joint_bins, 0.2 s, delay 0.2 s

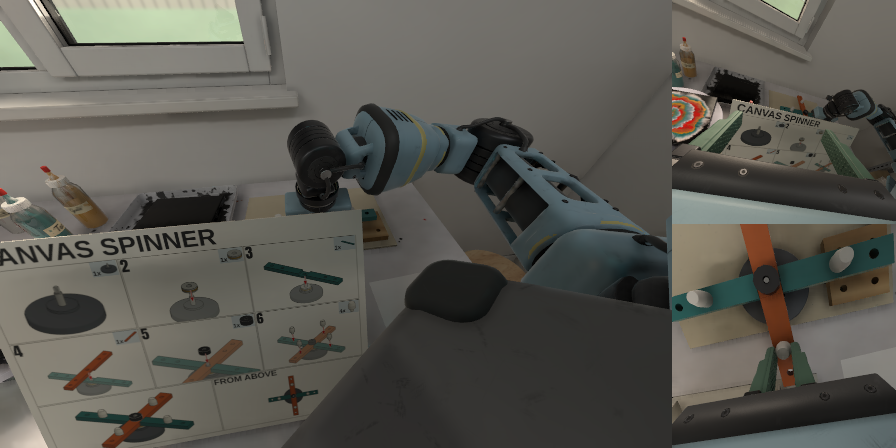R joints 121 56 -82 123 -97 98 101, 464 -259 89, 14 -9 -99, -57 -82 -1, 20. L joints 101 43 -20 137 82 -83 -136, 432 126 351, 57 -72 -39, -70 -68 21, 110. Torso joints 328. Base. Head -43 43. Camera 200 -57 435, 53 -51 -68, -69 -73 0

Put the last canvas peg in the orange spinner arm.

126 128 127 128 126 127 128 45 128 128 128 128 128 128 128 255 128 128 128 128 128 128
